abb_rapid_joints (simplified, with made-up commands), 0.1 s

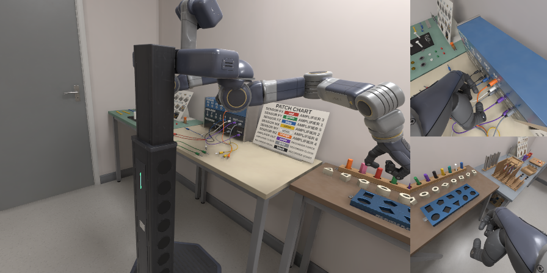R joints 40 100 92 89 -66 -94 -53, 242 -639 247, 30 32 -90, 42 -89 -18, 10, tips 17 29 106, 18 65 108, 6 43 74, -10 40 66, -21 39 59. L joints -34 103 95 81 -100 -56 42, 615 301 247, 34 -30 -89, -20 -95 24, 11, tips 15 -29 106, 17 -66 108, 7 -44 68, -10 -41 59, -22 -41 54. Torso joints 607. Base. Camera -504 -718 496, 64 70 -30, 75 -66 6
T_ROB_R: MoveAbsJ [39.8,100.1,91.8,89.0,-65.8,-93.5,-53.0], v10, fine, tool0;
T_ROB_R: g_MoveTo 10.4;
T_ROB_R: Set_thumb [17.1,28.8,106.1];
T_ROB_R: Set_index [17.7,65.4,107.8];
T_ROB_R: Set_middle [6.5,43.1,74.4];
T_ROB_R: Set_ring [-9.6,40.4,65.8];
T_ROB_R: Set_little [-21.0,39.4,59.4];
T_ROB_L: MoveAbsJ [-34.1,102.6,95.4,80.9,-99.8,-55.8,41.6], v10, fine, tool0;
T_ROB_L: g_MoveTo 10.6;
T_ROB_L: Set_thumb [15.5,-29.3,105.7];
T_ROB_L: Set_index [17.4,-65.5,107.6];
T_ROB_L: Set_middle [6.5,-44.4,67.9];
T_ROB_L: Set_ring [-9.7,-41.3,59.2];
T_ROB_L: Set_little [-22.1,-40.6,53.7];
Set_torso [607.2];
Set_base [0.0,0.0,0.0];

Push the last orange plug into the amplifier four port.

T_ROB_R: MoveAbsJ [39.7,100.0,91.8,89.1,-65.8,-93.4,-53.0], v20, fine, tool0;
T_ROB_R: Set_thumb [17.2,28.8,106.1];
T_ROB_R: Set_index [17.9,65.4,108.0];
T_ROB_R: Set_middle [6.5,43.1,74.5];
T_ROB_R: Set_ring [-9.6,40.5,65.2];
T_ROB_R: Set_little [-21.6,39.4,59.5];
T_ROB_L: MoveAbsJ [-38.3,103.7,95.6,89.9,-90.3,-55.1,19.9], v400, fine, tool0;
T_ROB_L: g_MoveTo 28.3;
T_ROB_L: Set_thumb [15.4,-15.6,110.7];
T_ROB_L: Set_index [15.9,-81.3,112.6];
T_ROB_L: Set_middle [6.5,-43.8,73.4];
T_ROB_L: Set_ring [-9.7,-40.8,62.8];
T_ROB_L: Set_little [-21.1,-39.8,56.7];
Set_torso [608.2];
Set_base [-0.1,0.0,0.0];
